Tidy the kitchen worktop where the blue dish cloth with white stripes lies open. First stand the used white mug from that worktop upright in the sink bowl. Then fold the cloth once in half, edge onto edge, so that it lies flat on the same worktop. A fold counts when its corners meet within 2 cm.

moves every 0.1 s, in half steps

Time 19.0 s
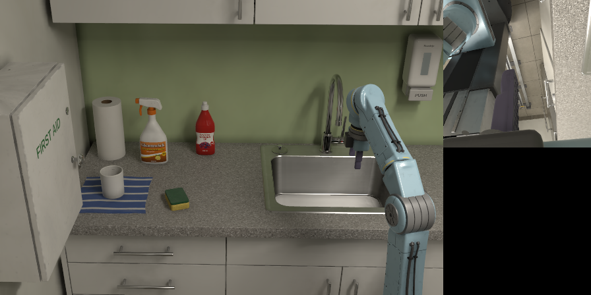C526 R593686605501600500502500600072e610681539

hold
R500498500
R500492500e500492500
R500484500e500482500
R500474500e501474498
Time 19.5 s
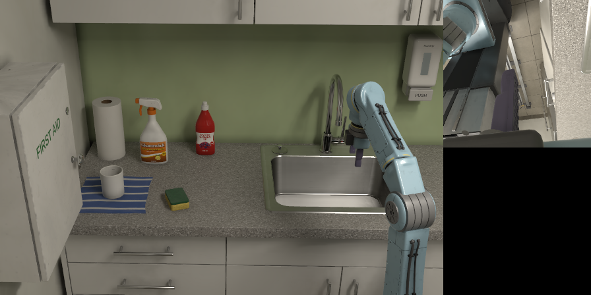C526 R593684605501600500502500600072e610679539

R500468500e500466500
R500460500e500462500
R500454500e499458502
R500448500e499458502
R500448500e500456500
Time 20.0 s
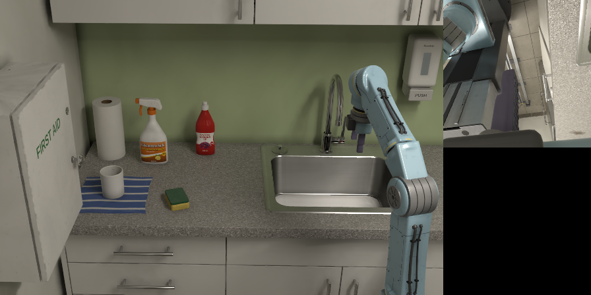C526 R593671605500600501502499600072e610669540

R500450500e500456500
R500454500e500456500
R500452500e500456500
R500454500e500456500
R500454500e500456500
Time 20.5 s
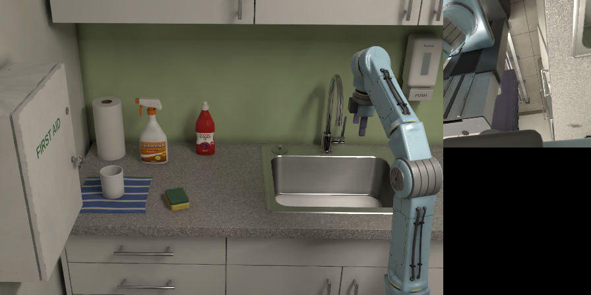C526 R593659604500600501502499600072e610656540

R500454500e500458500
R500454500e500456500
R500454500e500456500
R500454500e500458500
R500452500e500456500
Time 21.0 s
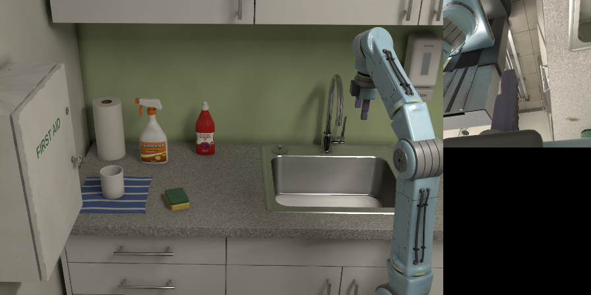C526 R593646604500600501502499600072e610643540

R500454500e500458500
R500454500e500458500
R500450500e500456500
R500452500e500456500
R500456500e500458500
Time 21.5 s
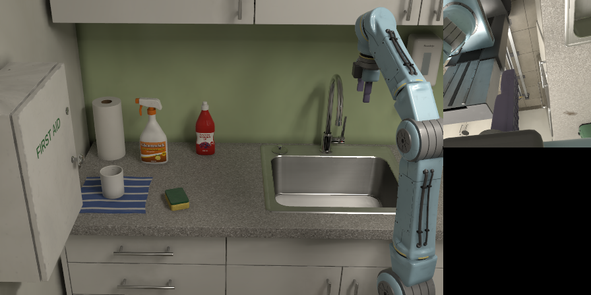C526 R593634604500600501502499600072e610631540

R499454502e500458500
R500452500e500456500
R500452500e500456500
R500452500e500458500
R500452500e500456500
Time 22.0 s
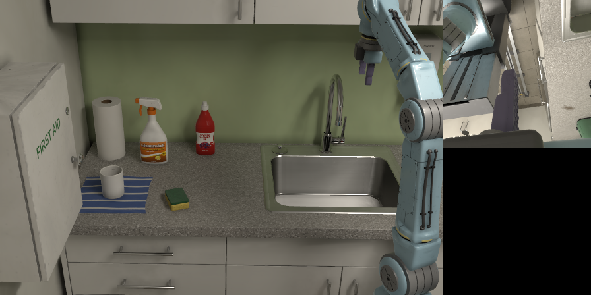C526 R593621604500600501502499600072e610619540

R500454500e500456500
R500456500e500456500
R500464500e500456500
R500472500e501464498
R500482500e501478498
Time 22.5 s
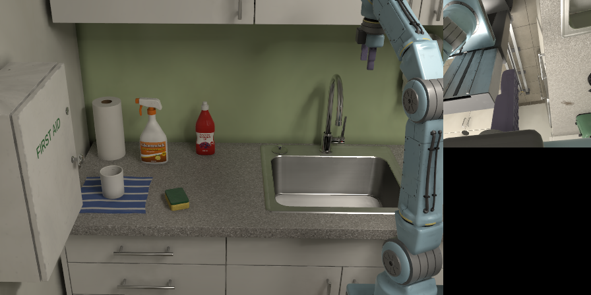C526 R593611605501600500502500600072e610607539

R500490500e500490500
hold
hold
hold
B502500498
B507500491
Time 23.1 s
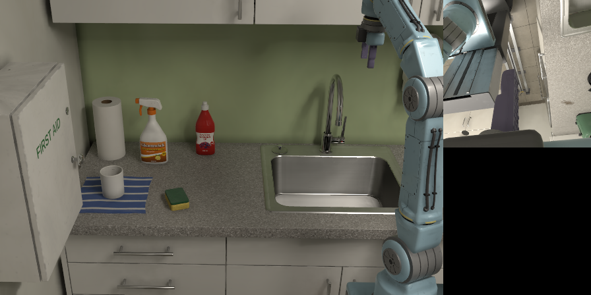C526 R593611605500600500502500600072e610605539

B516500481
B526500471
B535501461
B543503452
B549504445
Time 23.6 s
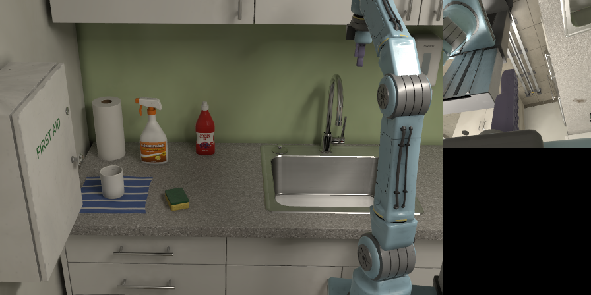C526 R586611609500600500516500599072e596605542

B556506437
B561511432
B564515430
B565518428
B565521426
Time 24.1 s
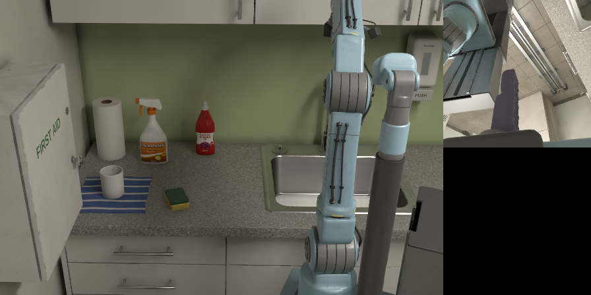C526 R572611613500600500542500591072e566605546

B562525427
B557528430
B552528435
B546528440
B539527447
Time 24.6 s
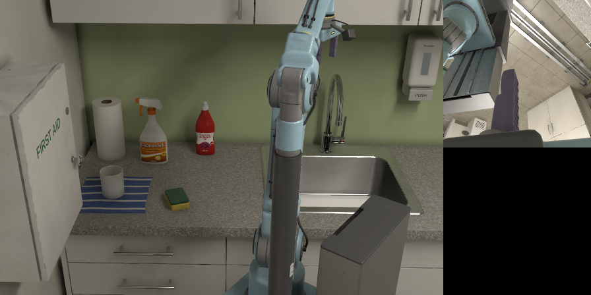C526 R560611612500600499563500578072e536605549

B532524455
B525520464
B518515473
B511510483
hold
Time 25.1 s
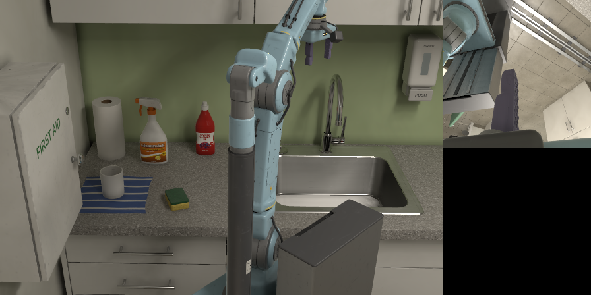C526 R554611609500600499571500570072e522605551

hold
hold
hold
hold
hold
hold
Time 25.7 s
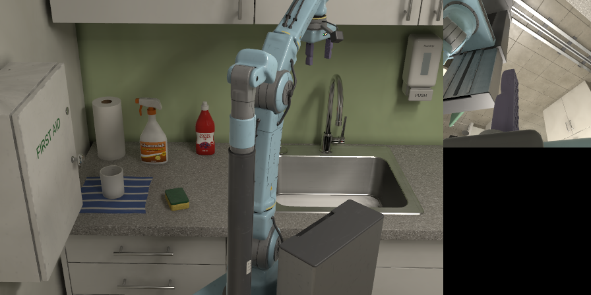C526 R555611609500600499571500570072e522605551

hold
E508503
E532511
E565523
E597535
E617542
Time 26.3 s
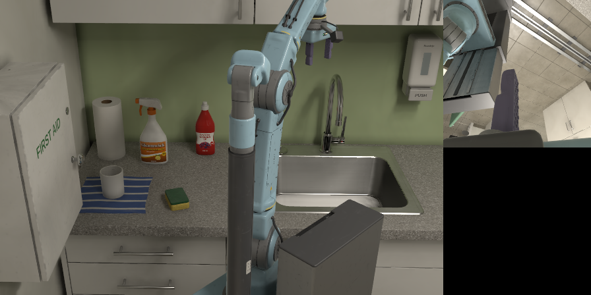C526 R555611609500600499571500570072e522605551

E622543
E609539
E580528
hold
hold
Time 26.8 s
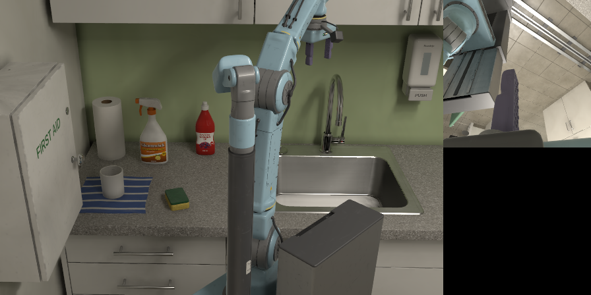C526 R555611609500600499571500570072e522605551

hold
hold
hold
hold
hold
R483512505
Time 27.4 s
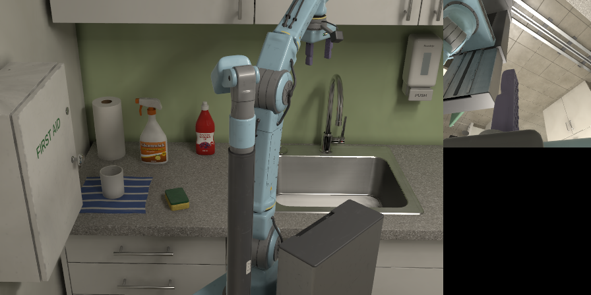C526 R555611610500600499571500570072e522605551

R464528512
R440542518
R428552523500502500496
R421558524
R420560526500502500496
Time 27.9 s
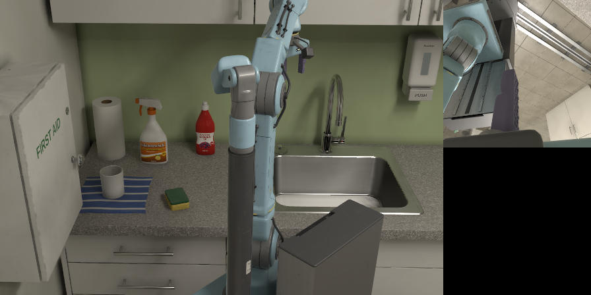C526 R536624616500600499571500570067e518605543

R420560526
R418560525500502500500
R418558525
R420558526500502500497
R420560526
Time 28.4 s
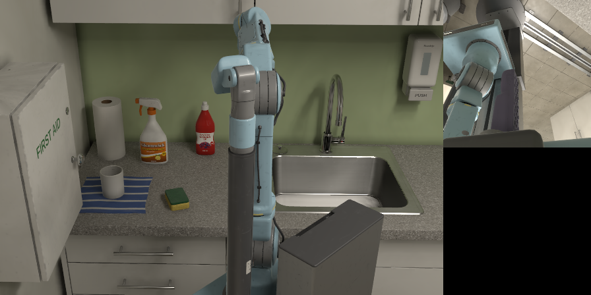C526 R514641623501600499572500569064e516605543

R418560525502502501500
R418560525
R420560526500502500497
R419560528
R418560527
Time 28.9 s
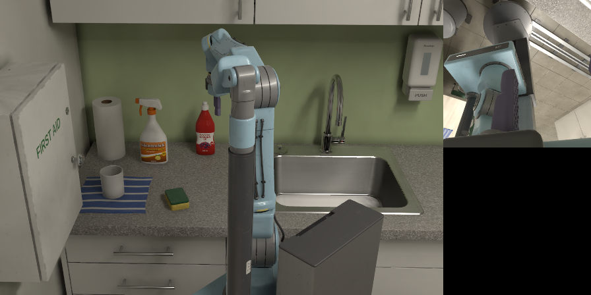C526 R492658630501600499573500568061e515605551

R418560527502502501500
R418560525502502501497
R420560526
R420560526499502502500
R420560526
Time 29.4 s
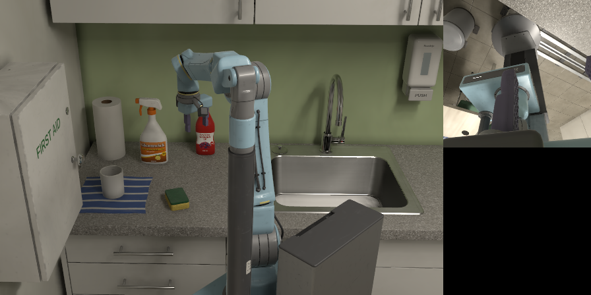C526 R469675638500600499574500567058e510608567

R418560525500502500497e475522569
R418560527
R419560528
R418560527
R419560528502502501496
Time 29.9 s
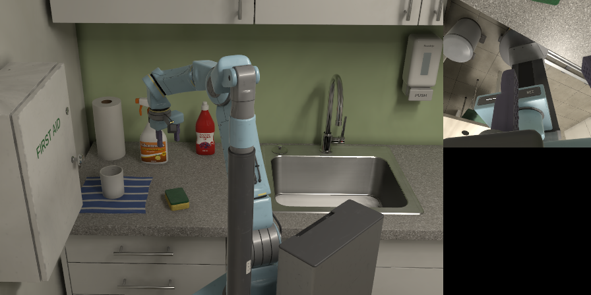C526 R446691645501600499575500566053e500616586

R420560526
R420560526
R418560525
R419560528500502500497
R418560527
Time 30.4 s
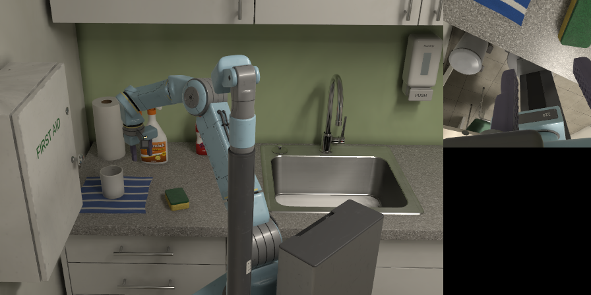C526 R424708653501600500576500565048e484630601

R420560526
R423558525501502503500
R427554524
R444542520
R461528513
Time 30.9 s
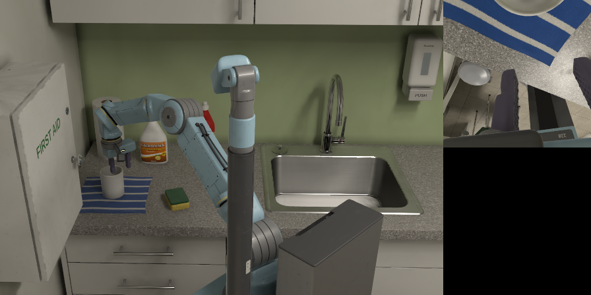C526 R405722659500600500576500565048e468648609

R483512506
R495504502
hold
hold
R484502513503500503492
R466504530507500505482
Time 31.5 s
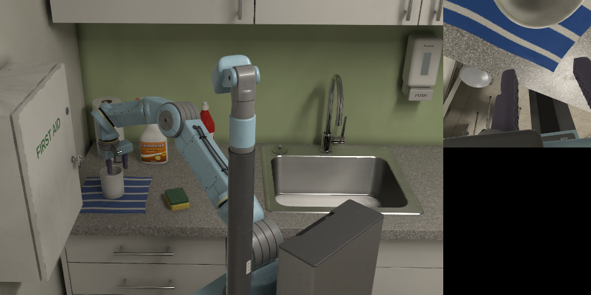C526 R403723661499600501576500565047e465652610

R449512545510500508500
R444520548511500510489
R458532540510502508500
R474544525
R490552511503500503500
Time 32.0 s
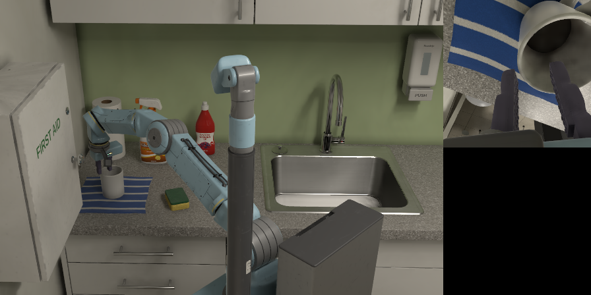C526 R391730671493599509577500564028e456667614

R496554505
R501544503e504518512
R501534503e504516512
R504518501
hold
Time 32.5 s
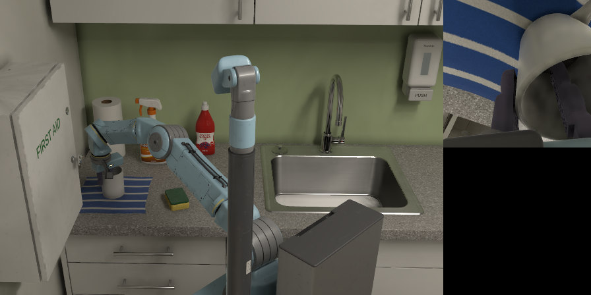C526 R391741672492599509576500565028e457671616

hold
R500500500500500500472
hold
hold
hold
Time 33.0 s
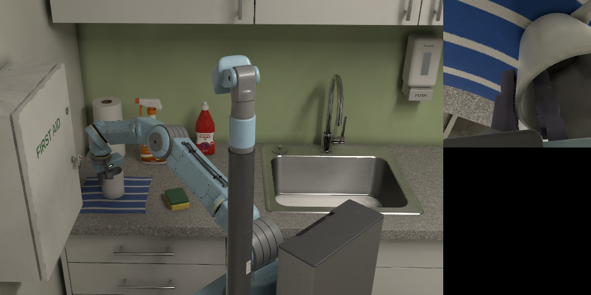C526 R391741672492599510576500565007e457671616

hold
R498502499
hold
hold
R498486499
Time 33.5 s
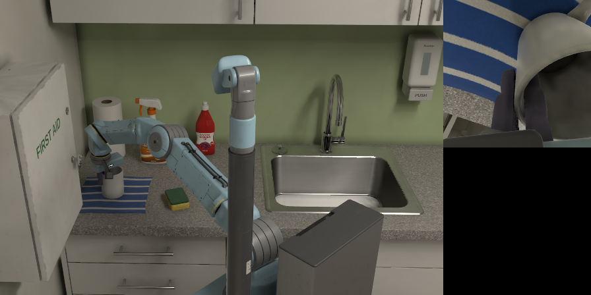C526 R391741672492599510576499564006e456671616

R500468500
R506450502
R514440503
R524438504
R530444505
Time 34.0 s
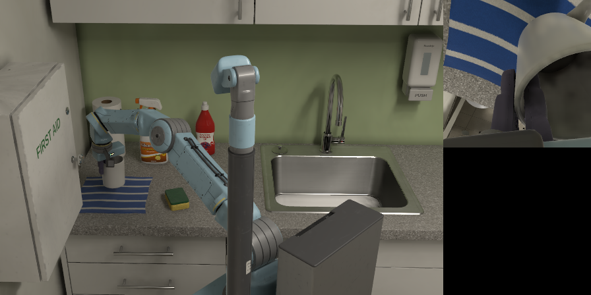C526 R394728672492599509576500564006e459665615

R528458506
R521472506
R512486502
R504494499501500498500
R500498500
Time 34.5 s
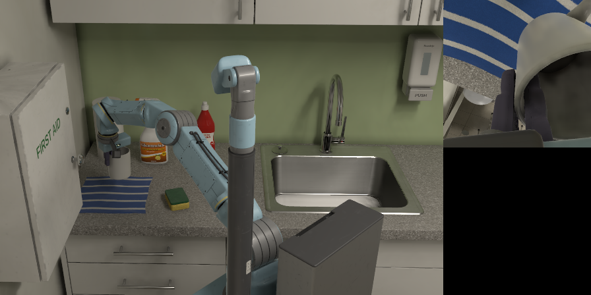C526 R399722673492599509576500564006e463659614

hold
hold
R523498502
R549498507
R575496515
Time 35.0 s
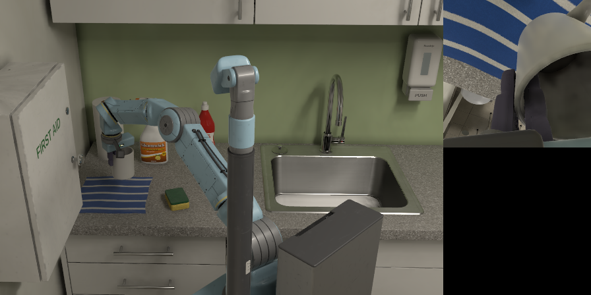C526 R403722674492599509576500564006e467656615

R592498517
R605498517
R606496518
R606498518
R606498520e573470505
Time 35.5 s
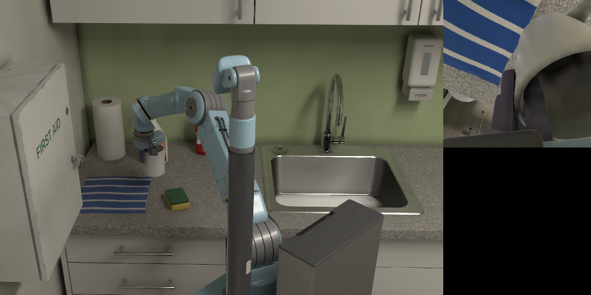C526 R431722678492599509576500564006e486644616

R606498520
R606498518
R605496517
R604496519
R606498520
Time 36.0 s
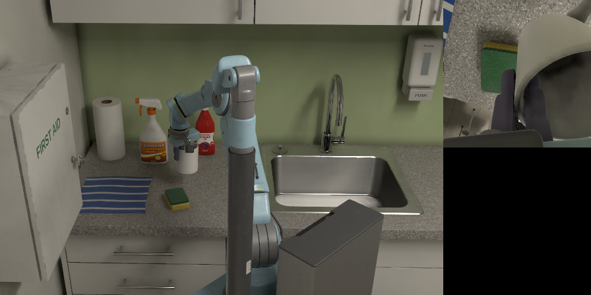C526 R460722683492599509576500564006e504637616

R606500518
R605498517
R606496520
R606498520
R606500518
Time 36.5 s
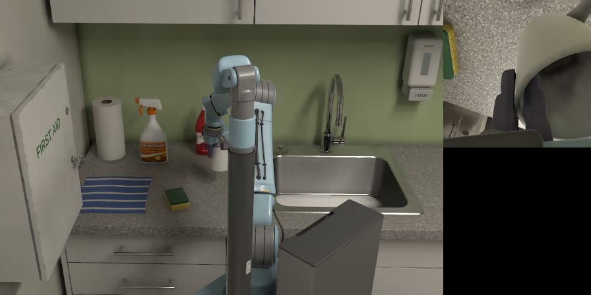C526 R489722688492599509576500564006e520635615

R606498518e560504499
R606498518
R606498520
R606498520
R606498520
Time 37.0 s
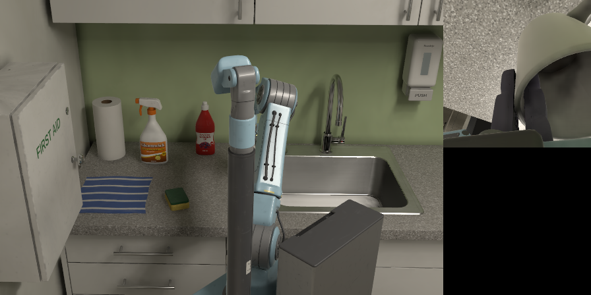C526 R518722693492599509576500565006e535638615

R606498518
R605498517
R606498518503500499500
R606500518
R604502519
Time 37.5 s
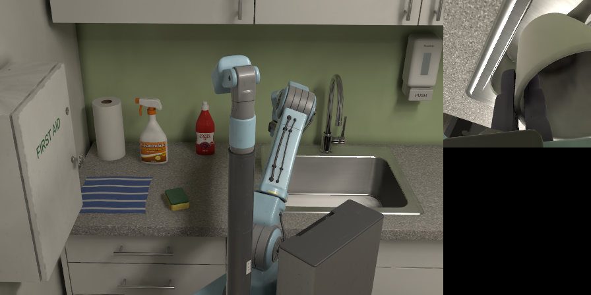C526 R548722698492599510576500564006e549644616

R598520517
R588540515
R564564513
R538582507e532552522
R516594504e527550520
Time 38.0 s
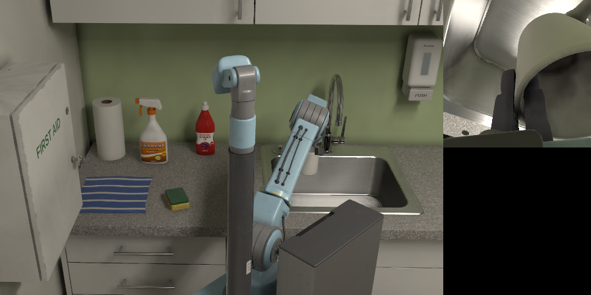C526 R568736701492599509576500565006e559657621

R506596502
R500596500
R498596499
R500596500
R500592500
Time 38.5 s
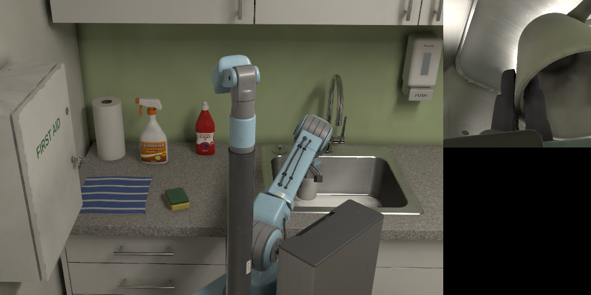C526 R569763701492599509576500565006e563671626

R500582500
R500568500
R500548500
R500532500
R502522501
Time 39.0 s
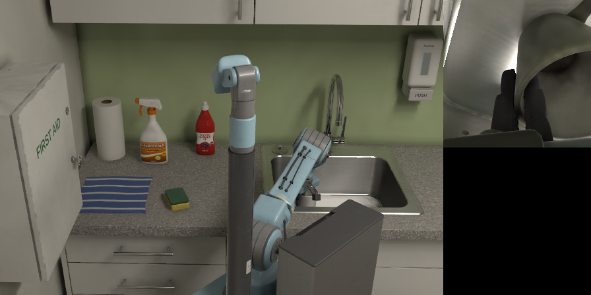C526 R568780701492599510576500565006e563683630

R500522500
R500512500
R500502500
hold
hold
R500502500500500500518
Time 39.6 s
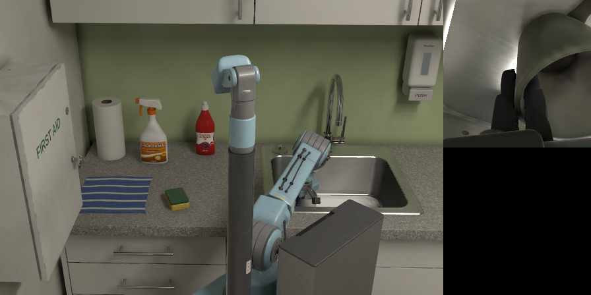C526 R569783701493599510576499565006e563685630

hold
hold
hold
hold
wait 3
R499478497
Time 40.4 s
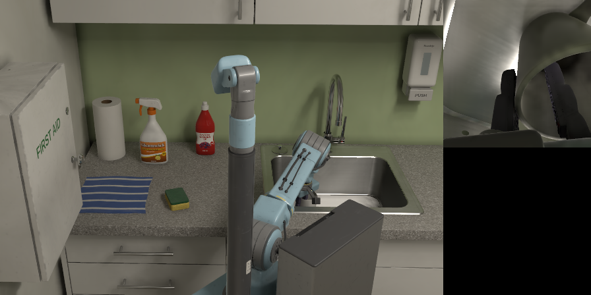C526 R569784701493599510576499565024e563685630

R497454497
R497430497
R497420497
R498406499
R498398499e497442478
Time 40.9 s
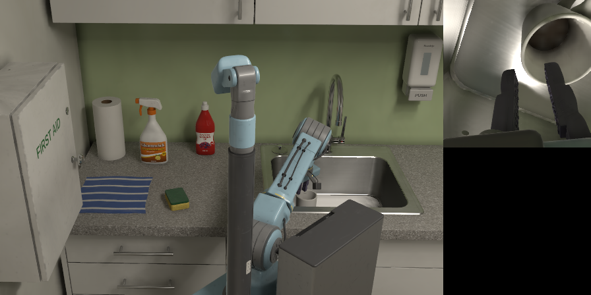C526 R568765700493599510577499564024e562671626

R498392499
R499396497
R492396499
R484400496497498501500
R462412488498494499500
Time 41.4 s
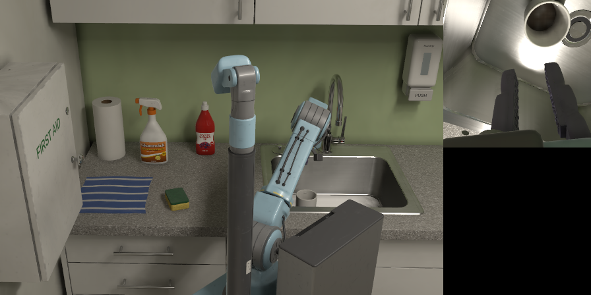C526 R566736700492599509576500565024e559655620

R437430481498490499500
R416456474498486499500
R406480472499484497500
R400492470499484497500
R397496469498484499500
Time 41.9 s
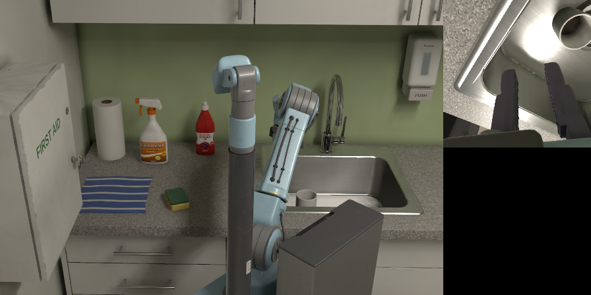C526 R544725693493599508567499574024e548642614

R399498467498486499500e464474489
R398498469499486497500
R400498470499484497500
R398500469498484499500
R400498470498484499500
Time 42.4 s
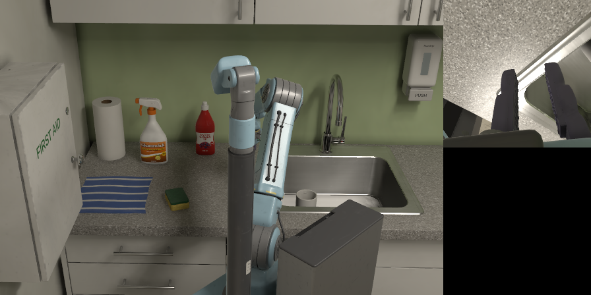C526 R516724685494600506556499583024e536635612

R399498467499484497500
R399498467499484497500
R400498470498486499503
R400498470498486499500
R400498470499484497500e456500505
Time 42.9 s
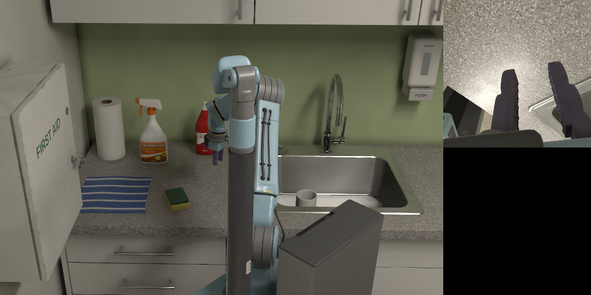C526 R488724677495600503543499590027e522632611

R398498469499484497500
R400498470498484499500
R399498467498484499500
R401498468499486497500
R400498470499486497500
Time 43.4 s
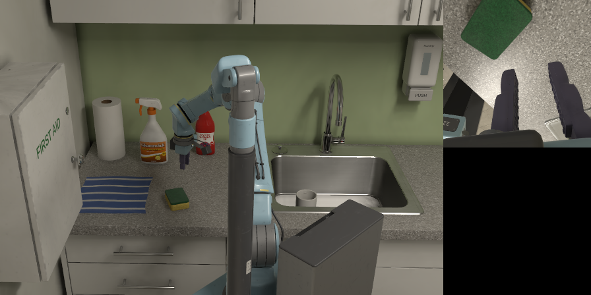C526 R460723668496600501529500596027e508633612

R398498469498484499500
R400498470498484499500
R400498470499484497500
R398498469499484497500
R399500467498484499500
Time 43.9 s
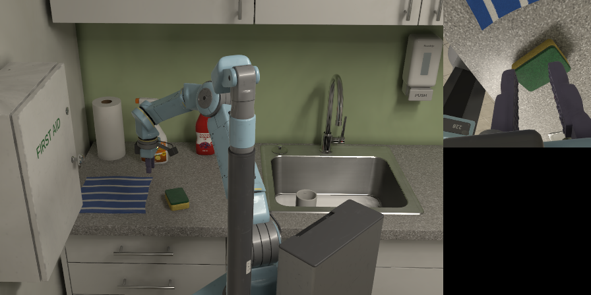C526 R432722660499600500514501599027e491638613

R401502468498486499500e438534505
R402508471498486499500
R410530473498486499500
R422552476501488498500
R444572484501492498500
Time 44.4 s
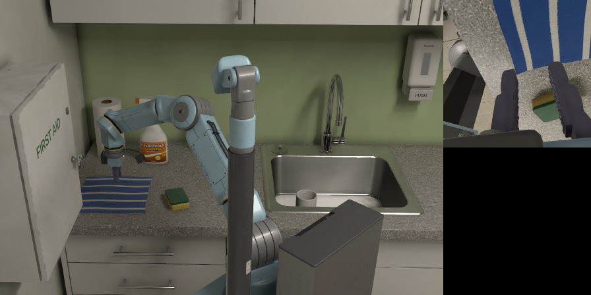C526 R407729652500600498501502600027e473650614

R466582489500494500500
R486572497
R496548499
R500524500
hold
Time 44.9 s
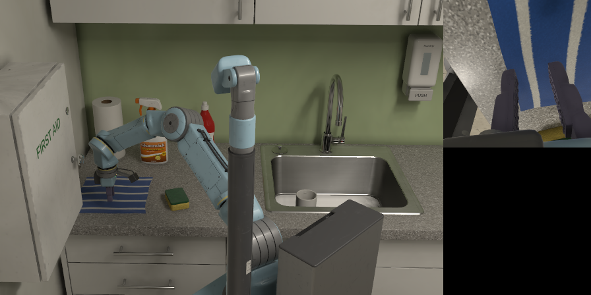C526 R402745651500600498499502600027e467659617

hold
hold
hold
R496516492
R494532487
R494536487
